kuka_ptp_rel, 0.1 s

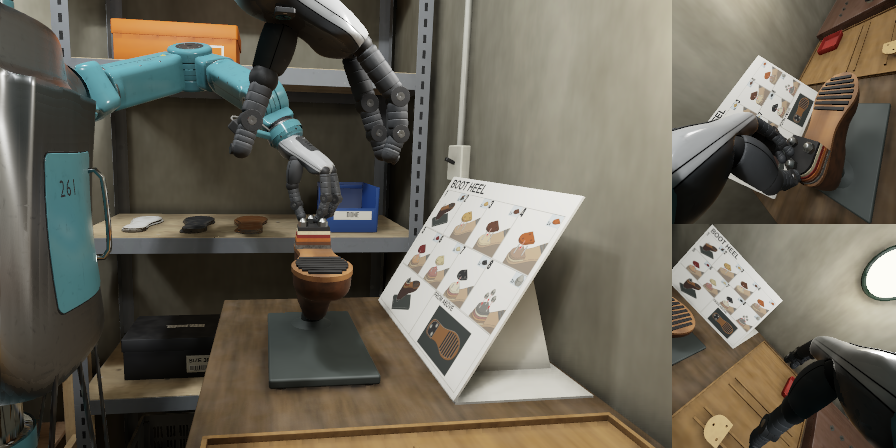R joints 68 72 -26 135 -101 102 -128, 387 -310 318, 0 0 -100, 100 0 0, 96, tips 15 -12 123, 21 106 124, 4 106 125. L joints 125 45 -123 119 76 -42 45, 470 133 202, 0 1 -100, -80 60 1, 20, tips 15 -29 124, 24 -64 125, 7 -63 125. Torso joints 343. Base. Camera 308 -702 314, 24 96 -15, 97 -24 2

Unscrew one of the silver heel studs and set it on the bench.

R: PTP_REL {A1 0.11, A2 -0.08, A3 -0.02, A4 0.02, A5 0.02, A6 0.12, A7 0.05}
L: PTP_REL {A1 -3.90, A2 1.54, A3 4.43, A4 -2.65, A5 7.92, A6 -1.16, A7 -16.11}
L: GRIP(19.1)
